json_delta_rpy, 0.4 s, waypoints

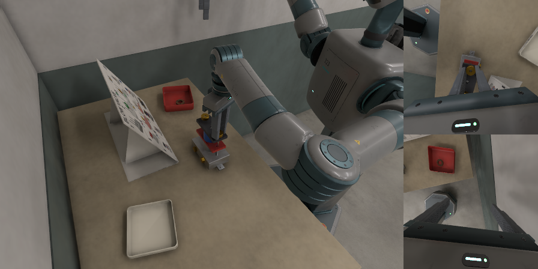R 522 -501 346, 0 0 -100, 0 -100 0, 128. L 557 109 158, 0 0 -100, 75 66 0, 27. Base. Camera 705 638 694, -12 -70 -71, -99 15 2

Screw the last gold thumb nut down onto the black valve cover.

{"right": {"position": {"x": 0.2, "y": 0.4, "z": 0.0}, "rotation": {"roll": -0.1, "pitch": 0.0, "yaw": 0.0}}, "left": {"position": {"x": -0.4, "y": 0.4, "z": 0.3}, "rotation": {"roll": -0.1, "pitch": -0.1, "yaw": 3.8}, "grip": 0.14}, "base": {"forward": -0.2, "left": 0.2, "turn_left": 0.0}}
